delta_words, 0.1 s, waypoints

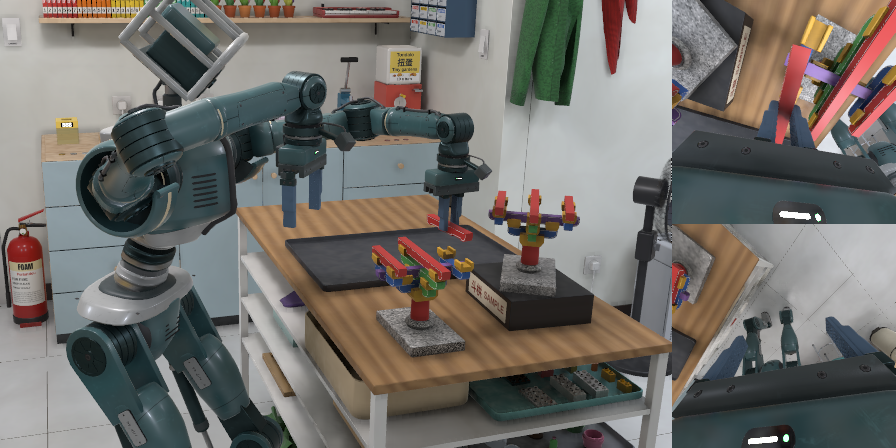R -50 408 1411, 0 100 0, -33 0 -95, 110. L 253 526 1737, 0 100 0, -89 0 -45, 17. Base. Camera 1551, 1 29 96, 100 -2 0

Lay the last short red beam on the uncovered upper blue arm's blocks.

R up 1 L right 7 down 8 near 40 cw 7 tipright 1 close 3 B500500500
